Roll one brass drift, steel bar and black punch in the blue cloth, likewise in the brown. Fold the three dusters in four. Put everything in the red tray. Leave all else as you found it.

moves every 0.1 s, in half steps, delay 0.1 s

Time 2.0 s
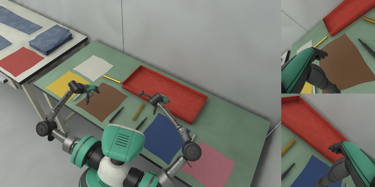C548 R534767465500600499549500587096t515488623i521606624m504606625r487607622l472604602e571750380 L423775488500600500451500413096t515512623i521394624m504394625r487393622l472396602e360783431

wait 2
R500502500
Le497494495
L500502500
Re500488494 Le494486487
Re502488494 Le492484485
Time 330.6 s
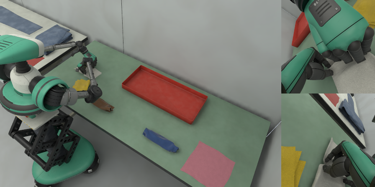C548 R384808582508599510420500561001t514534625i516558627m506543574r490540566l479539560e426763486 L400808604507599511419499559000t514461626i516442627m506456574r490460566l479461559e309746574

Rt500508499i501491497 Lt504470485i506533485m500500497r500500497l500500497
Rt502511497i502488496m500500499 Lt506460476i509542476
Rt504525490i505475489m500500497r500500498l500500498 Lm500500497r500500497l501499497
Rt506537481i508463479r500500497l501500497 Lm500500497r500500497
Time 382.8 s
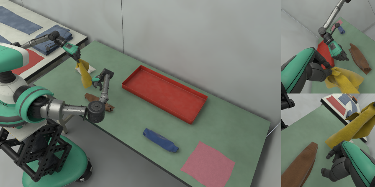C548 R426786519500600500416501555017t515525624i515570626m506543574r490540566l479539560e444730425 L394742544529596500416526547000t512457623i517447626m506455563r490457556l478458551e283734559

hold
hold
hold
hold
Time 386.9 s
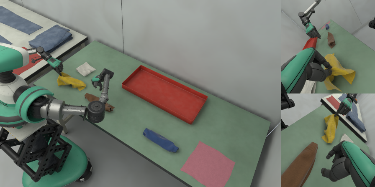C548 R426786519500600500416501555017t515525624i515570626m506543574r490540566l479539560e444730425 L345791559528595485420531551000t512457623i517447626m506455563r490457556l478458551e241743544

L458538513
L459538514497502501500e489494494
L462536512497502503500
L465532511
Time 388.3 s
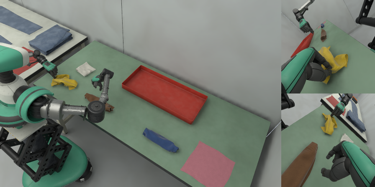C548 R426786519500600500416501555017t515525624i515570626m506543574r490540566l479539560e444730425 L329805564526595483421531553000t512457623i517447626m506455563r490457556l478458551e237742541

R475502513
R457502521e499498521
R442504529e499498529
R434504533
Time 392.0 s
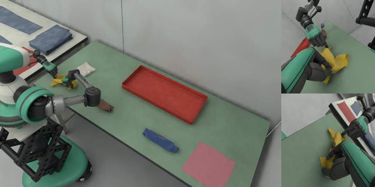C548 R366806538508599509409503541013t515528625i515567626m506544574r490540566l479539559e433739459 L329805564526595483421531553000t512457623i517447626m506455563r490457556l478458551e237742541

R499500502
R499502504
R497504508 L500500500
R499504510
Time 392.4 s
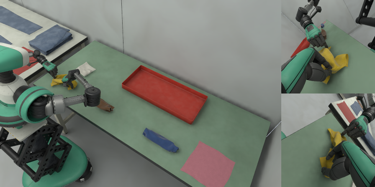C548 R366806539508599509409503541012t515528625i515566626m506544574r490540566l479539559e433739460 L329805564526595483421531553000t512457623i517447626m506455563r490457556l478458551e237742541

R500504513
R502504513
R502504511
R505504510
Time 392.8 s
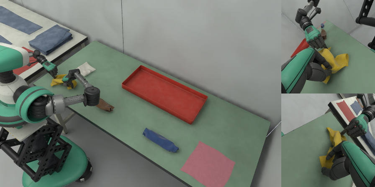C548 R366807541508599509409503541012t515528625i515566626m506544574r490540566l479539559e431740461 L329805564526595483421531553000t512457623i517447626m506455563r490457556l478458551e237742541

R503506510
R504506508
R503506505
R501506503
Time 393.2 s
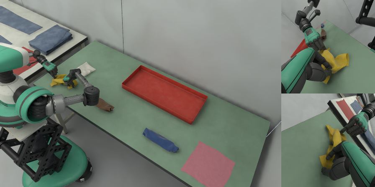C548 R367808543508599509409503541012t515528625i515566626m506544574r490540566l479539559e430741462 L329805564526595483421531553000t512457623i517447626m506455563r490457556l478458551e237742541

R502506501
Ri500501500
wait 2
R501492498i500501500
R501480498
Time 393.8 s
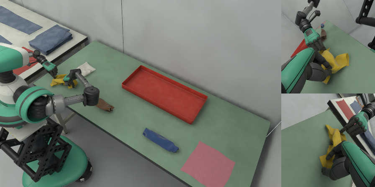C548 R367809544507599510409503541012t515528625i515566625m506544574r490540566l479539559e430741462 L329805564526595483421531553000t512457623i517447626m506455563r490457556l478458551e237742541

R501474498500504500500
R499474497500508500500
R496482499499514502500
R496488501501518503500
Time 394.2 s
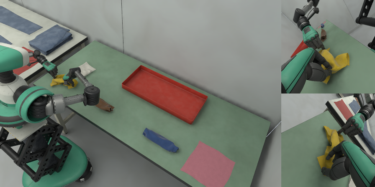C548 R367805543508599509410503544012t515528625i515566625m506544574r490540566l479539559e431739462 L329805564526595482421531553000t512457623i517447626m506455563r490457556l478458551e237742541

R497496503501522503500
R496496505501522503500
R494496504499522504500
R494496504499522502500
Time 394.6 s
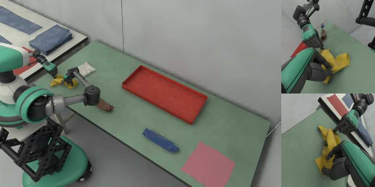C548 R366803544507599509417501556012t515528625i515566625m506544574r490540566l479539559e432738461 L329805564526595483421531553000t512457623i517447626m506455563r490457556l478458551e237742541

R494498506501522503500e501496503
R492498506501522503500
R492498506501522504500
R492498506501520503500
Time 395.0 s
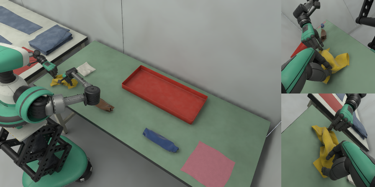C548 R365803545507599508427499568012t515528625i515566625m506544574r490540566l479539559e432738461 L329805564526595482421531553000t512457623i517447626m506455563r490457556l478458551e237742541

R494500506501520503500
R492502506499520502500
R492516504499516502500
R495530503
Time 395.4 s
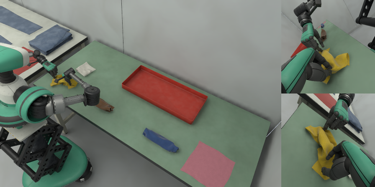C548 R363803546506600507437498578012t515528625i515566625m506544574r490540566l479539559e431740462 L329805564526595483421531553000t512457623i517447626m506455563r490457556l478458551e237742541

R497534501
R500528500
R500516500
hold
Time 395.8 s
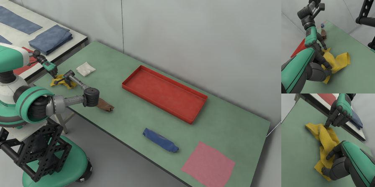C548 R362809546505600507440498580012t515528625i515566625m506544574r490540566l479539559e430743462 L329805564526595483421531553000t512457623i517447626m506455563r490457556l478458551e237742541

R501504498500502500500
L500500500
hold
hold
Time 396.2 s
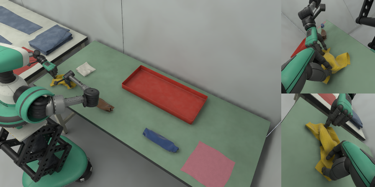C548 R362809546506600507441498581012t514528624i515566625m506544574r490540566l479539559e430744462 L329805564526595483421531553000t512457623i517447626m506455563r490457556l478458551e237742541

R503502499505498504500
R503502497511498510500t501499500
R504500495518498515500
R504500493520498515500
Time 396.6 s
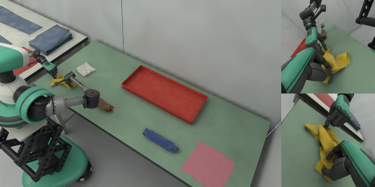C548 R362808546501599512440491580013t515527624i515566625m506544574r490540566l479539559e430744460 L329805564526595483421531553000t512457623i517447626m506455563r490457556l478458551e237742541

R504500493522498516500
R504500495522498516500
R502500494518498515500
R501502496515498511500
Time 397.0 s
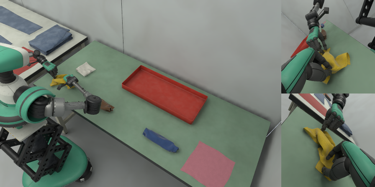C548 R362808546491596526441473576012t515528624i515566625m506544574r490540566l479539559e433748452 L329805564526595483421531553000t512457623i517447626m506455563r490457556l478458551e237742541

R503502499510498508500
hold
hold
R499502496t501498501
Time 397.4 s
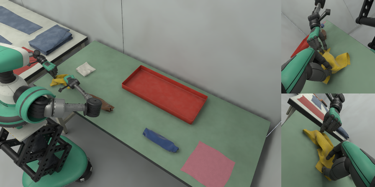C548 R362807546486594531442467574012t515528624i515566625m506544574r490540566l479539559e434750448 L329805564526595483421531553000t512457623i517447626m506455563r490457556l478458551e237742541

R499502491t501497501
R497502484
R494502479
R493504477
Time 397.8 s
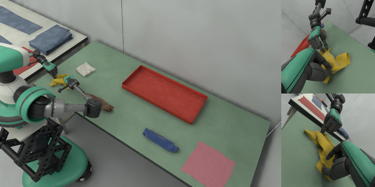C548 R362807544486594532442466574012t515528624i515566625m506544574r490540566l479539559e434750447 L329805564526595483421531553000t512457623i517447626m506455563r490457556l478458551e237742541

R495504477t501496500
R495504477
R495502477t500496501
R495502477t500495501
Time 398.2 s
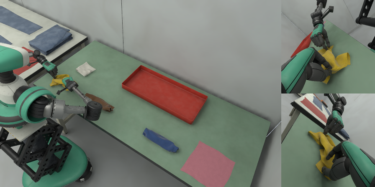C548 R360807539486594532442466574012t515528624i515566625m506544574r490540566l479539559e434752443 L329805564526595483421531553000t512457623i517447626m506455563r490457556l478458551e237742541

R495504477
R495504477
R495504477
R496504482e502500488
